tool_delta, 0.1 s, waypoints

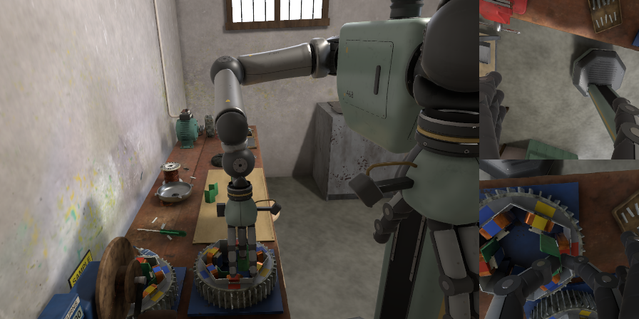R -13 510 635, 1 99 -15, 0 -15 -99, 0, tips 0 -6 143, 23 78 145, 0 6 146, -23 78 145. L 187 249 266, 0 100 0, -16 0 99, 126, tips 0 76 145, 23 -74 147, 0 -74 147, -23 -74 147. Base. Camera 649, -2 38 93, 100 4 0

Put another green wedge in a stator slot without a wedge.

R500499508500500501500t500528481i500500500m500456462r500500500 L500500500500500500500 B500500500
